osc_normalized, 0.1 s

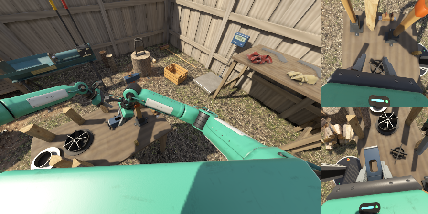R 439 216 257, -21 50 -84, 91 42 2, 38. L 617 332 195, 17 -47 -87, -94 -35 0, 52. Base. Camera 131 0 785, 60 -3 -80, -4 -100 0

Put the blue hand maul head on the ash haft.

[0.087, -0.069, 0.101, 0.006, 0.001, 0.019, 1.00, 0.000, 0.000, 0.000, 0.000, 0.000, 0.000, 0.06, 0.000, 0.000, 0.000]
